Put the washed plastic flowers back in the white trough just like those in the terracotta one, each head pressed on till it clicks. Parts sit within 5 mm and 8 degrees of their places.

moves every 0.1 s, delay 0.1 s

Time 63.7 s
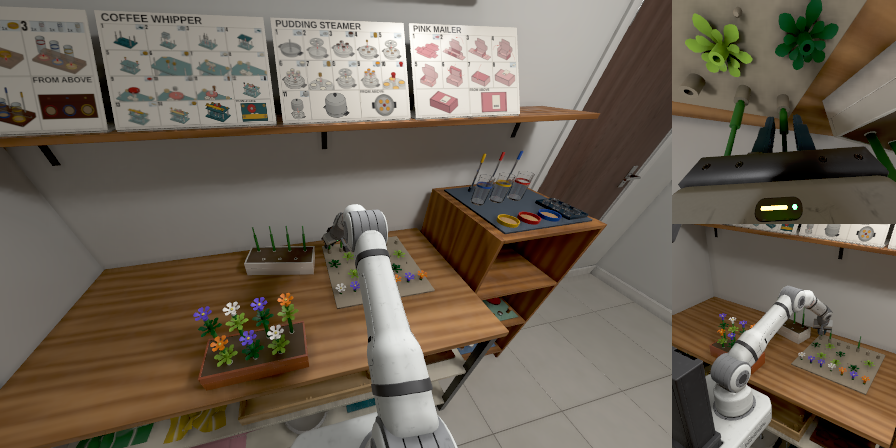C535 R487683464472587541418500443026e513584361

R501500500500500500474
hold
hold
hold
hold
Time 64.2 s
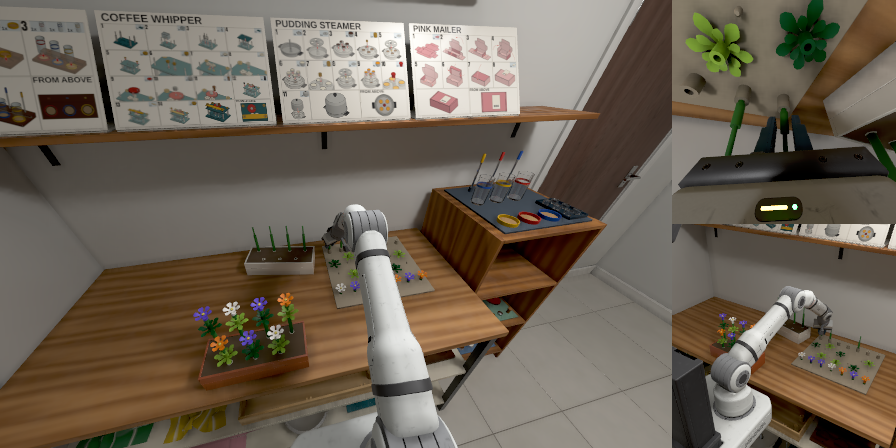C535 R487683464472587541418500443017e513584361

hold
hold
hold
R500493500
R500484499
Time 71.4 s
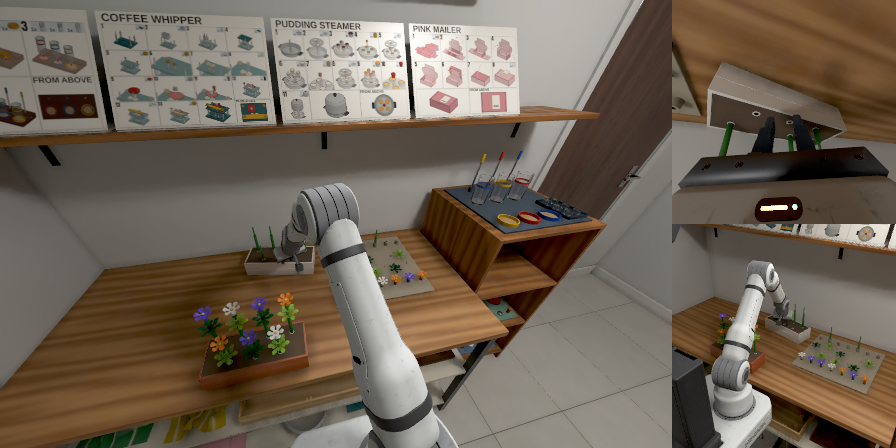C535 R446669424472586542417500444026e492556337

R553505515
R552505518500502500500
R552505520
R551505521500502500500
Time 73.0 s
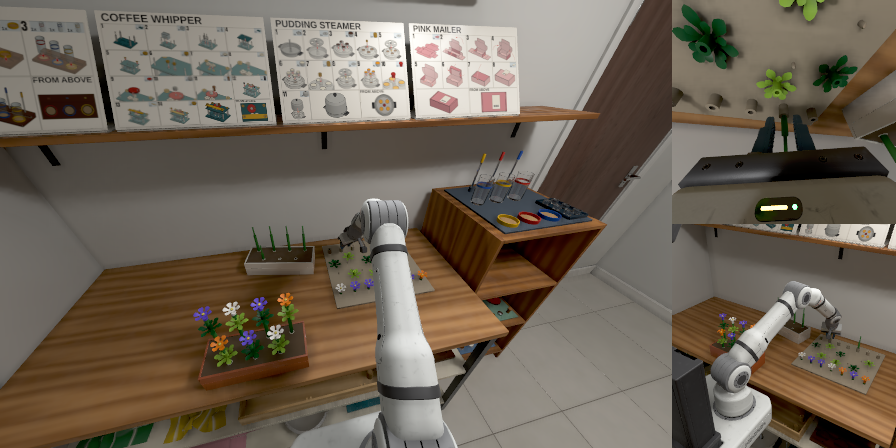C535 R506679459475587542414499449026e522575357

R500500500
hold
hold
hold
R499502502
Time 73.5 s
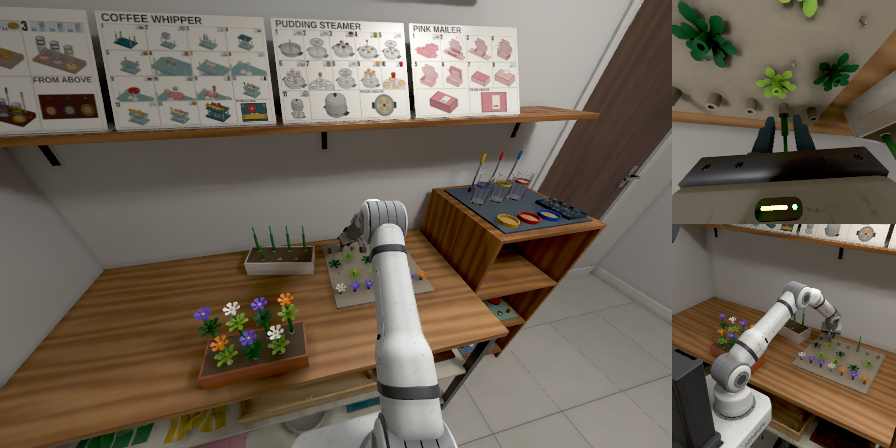C535 R506679459475587543414500450026e522575357

R497504505
R494506510
R493506513500499499500
R492505514
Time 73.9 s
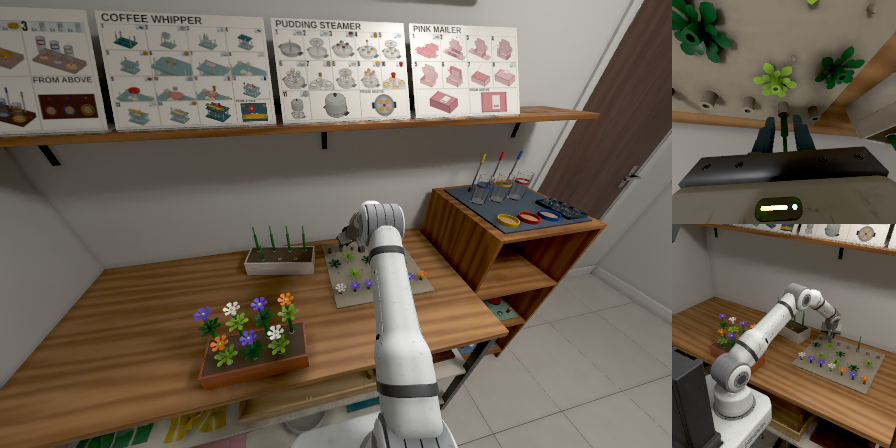C535 R504681462475587542414500449026e521578359

R493504512500500500500
R495502509
R497501506
R498500503
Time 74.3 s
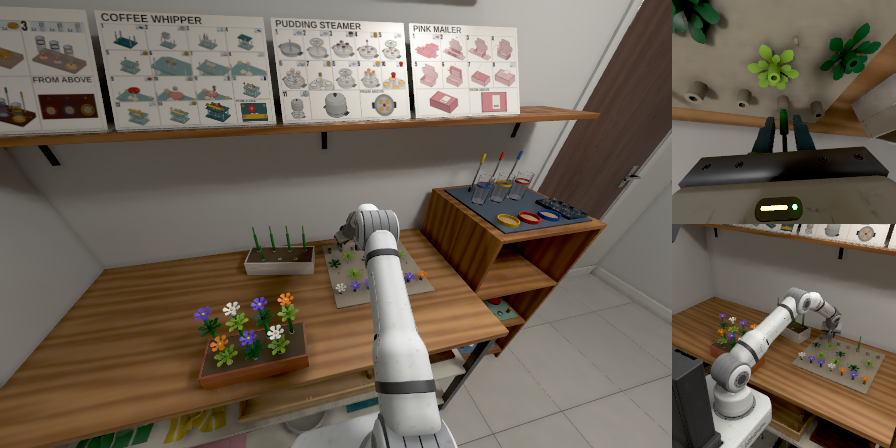C535 R502683467475587542414500449026e520584361

hold
hold
R500500499500500500474
hold
hold
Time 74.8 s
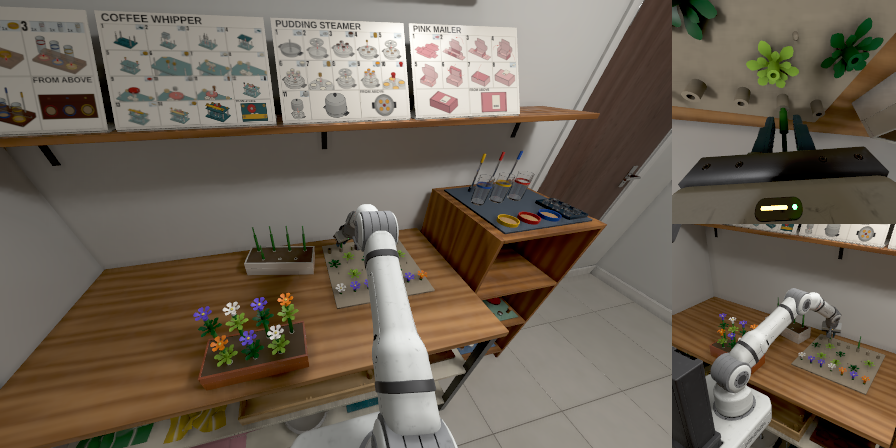C535 R501683467475587542414500449026e519585362

hold
hold
hold
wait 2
R500492500
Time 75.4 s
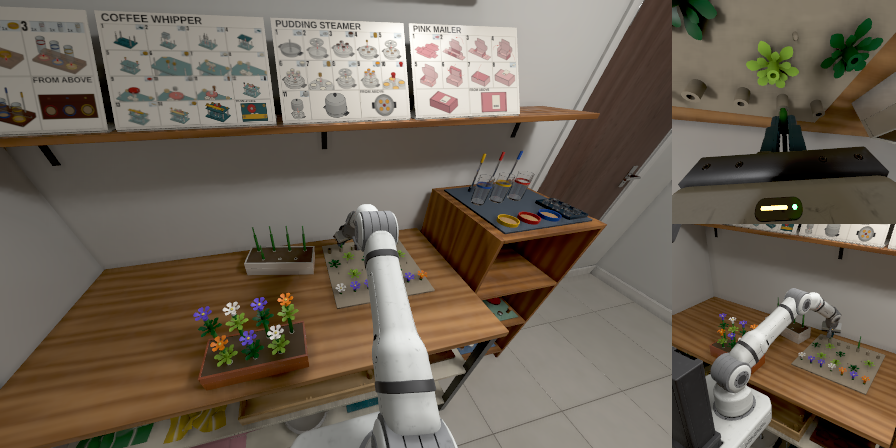C535 R501683467475587542414500449011e519585362

R500482500
R500467498
R498457494
R494458482
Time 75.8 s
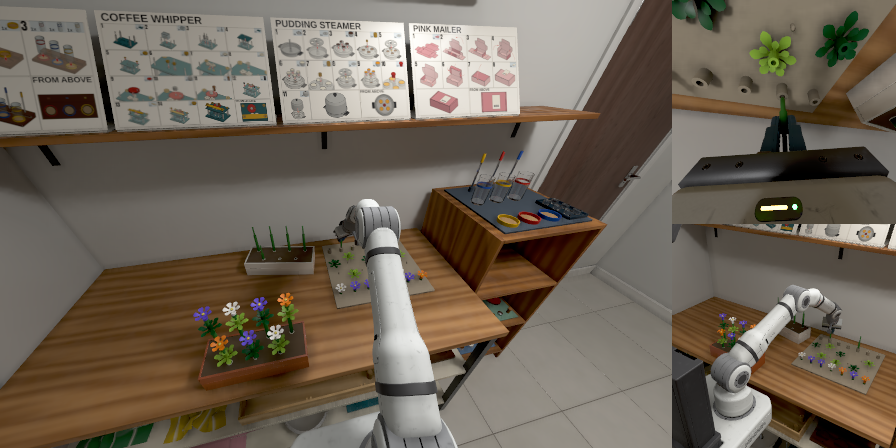C535 R501673467475587543414500449011e520581360

R489467469
R483480458
R478489452
R468494454
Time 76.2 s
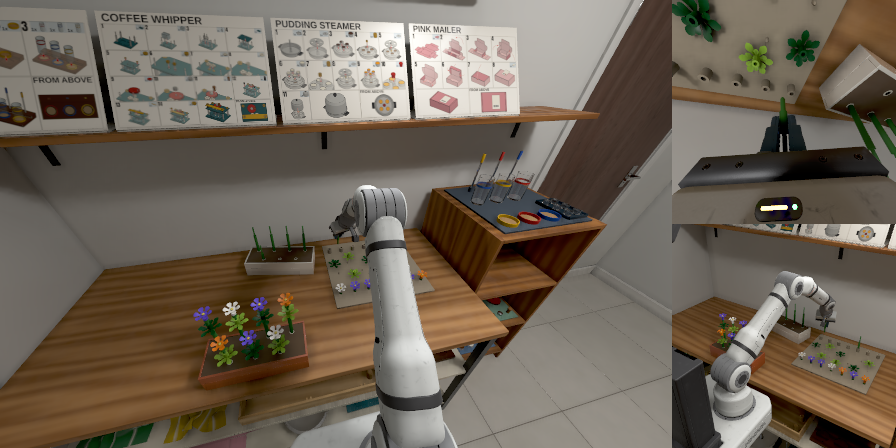C535 R496662453475587543414500449011e518564350

R460494461
R452494470
R448493478
R444492487500499500500
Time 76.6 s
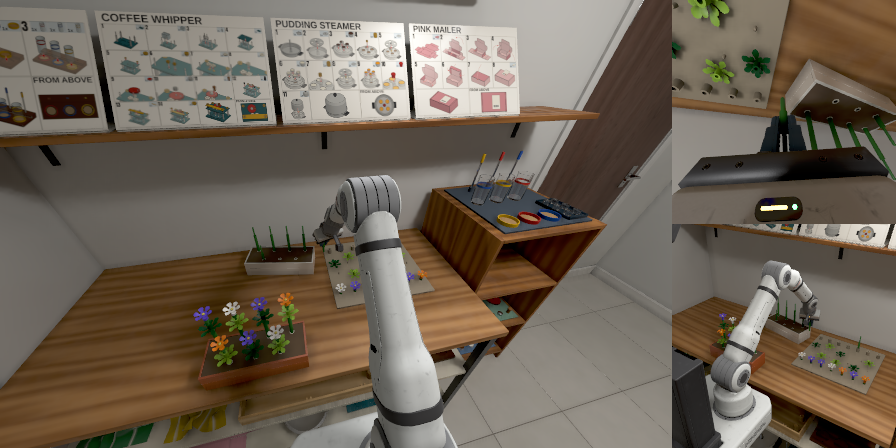C535 R478659438475587543414500449011e510554340

R443493493
R442493498
R443494500
R443498502
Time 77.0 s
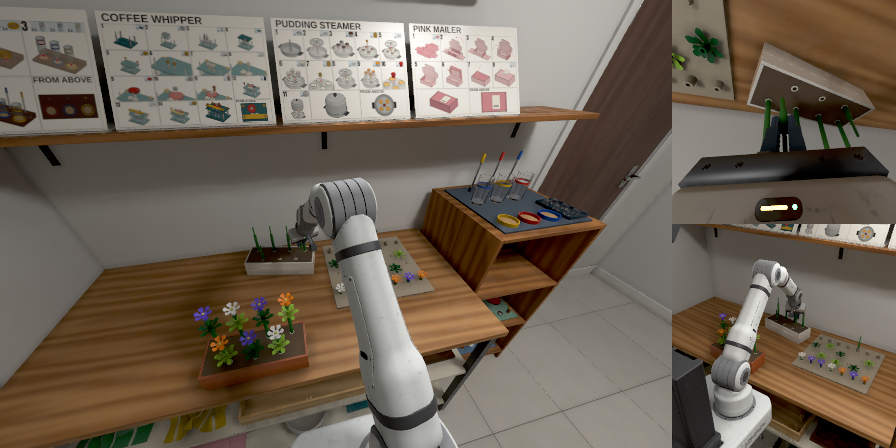C535 R455656436475587542414501449011e499554337

R446504504
R456514504
R470522502
R485520501
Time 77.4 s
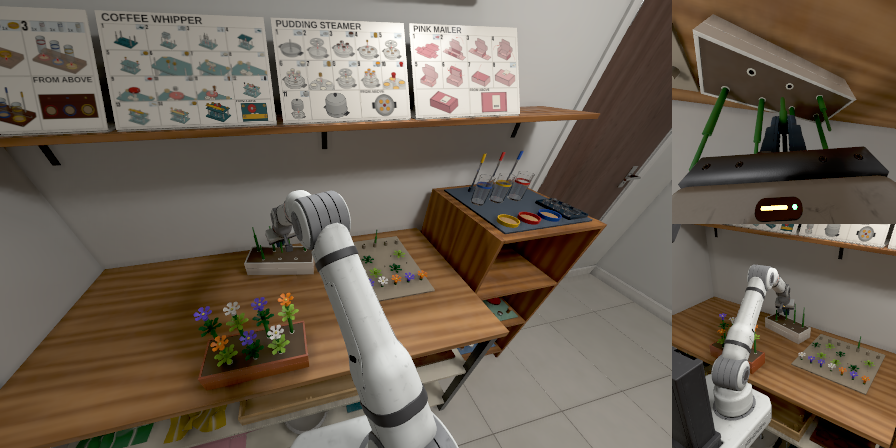C535 R434660437475587542414501449011e488562339

R495513500
R500507500
R500504499
R500502500
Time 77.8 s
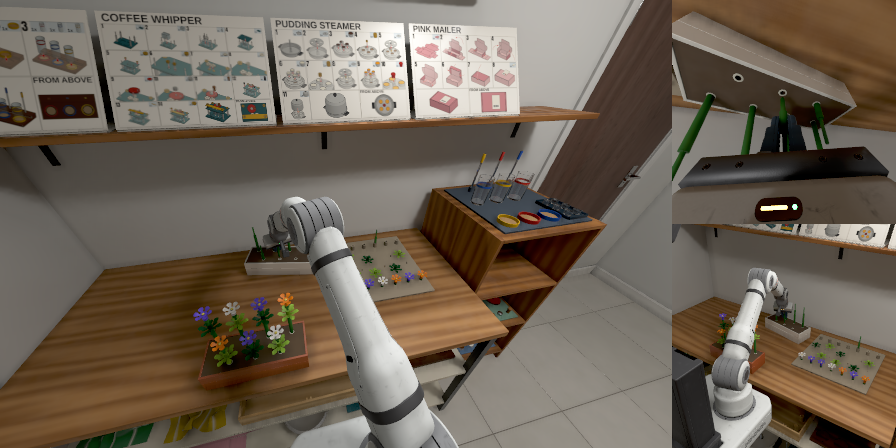C535 R432665437475587542414500448011e484566342

hold
hold
R500500500
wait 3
R500501500
R500503500499500501500
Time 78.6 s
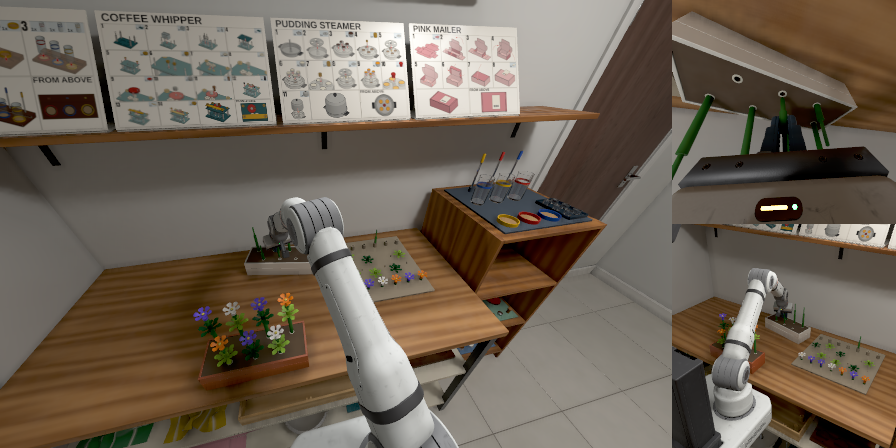C535 R432665437475587542414500448011e484567342

R500505500
R501505500
R500505500
R500505499
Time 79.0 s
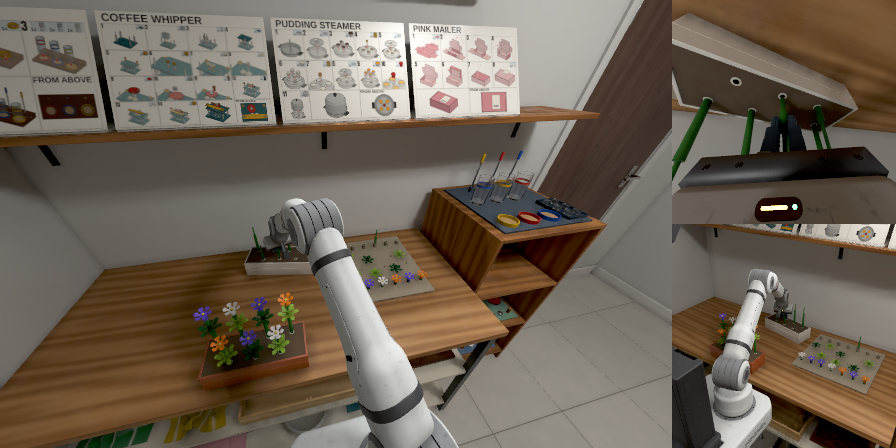C535 R432667437474587542414499448011e484568342

R500505499
R500504499
R500502500
hold
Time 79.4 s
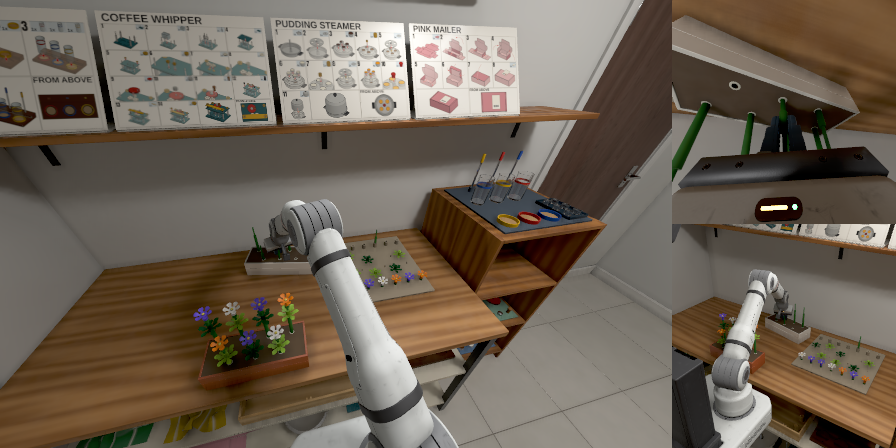C535 R432669437474587542414499448011e484568343

hold
hold
R500503500
R500506500
R500510500
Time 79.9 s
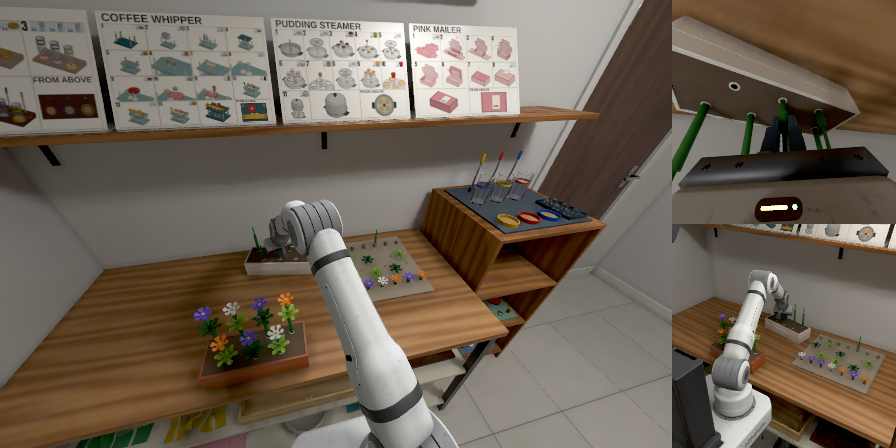C535 R432670437474587542414499448011e484569343

R500511500
R500510500
R500507500500500500516
hold
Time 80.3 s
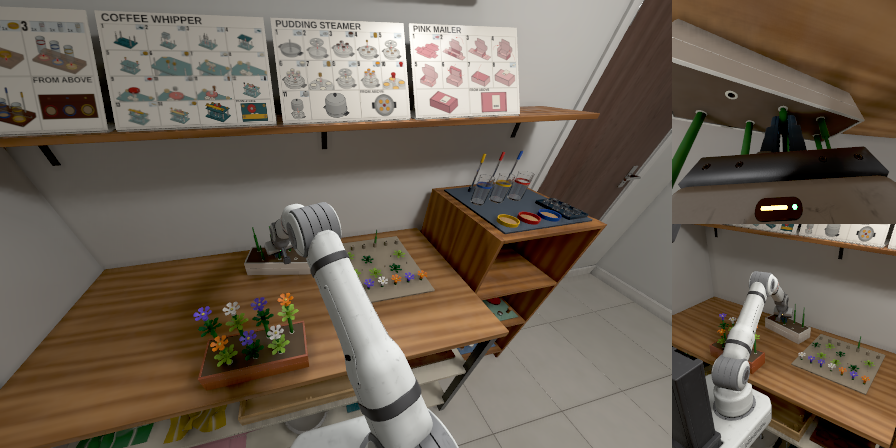C535 R432674437474587542414499448011e483571344

hold
hold
hold
hold
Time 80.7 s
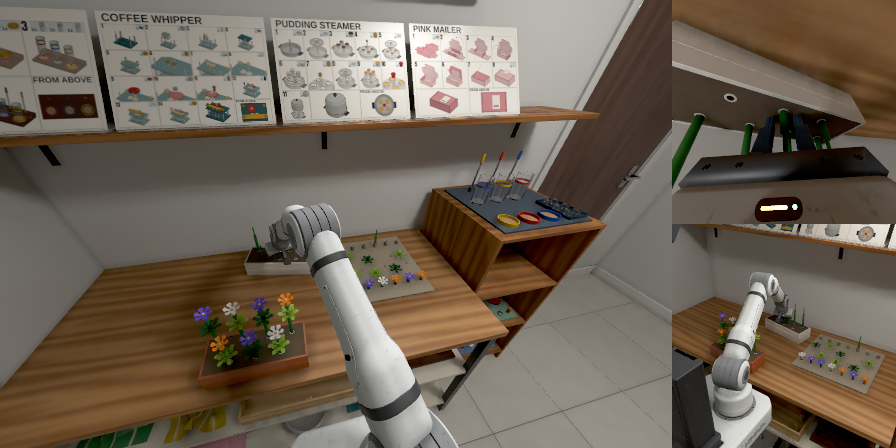C535 R432675437474587542414499448027e483572345

hold
R503496494
R508492488
R517485479
R526481473
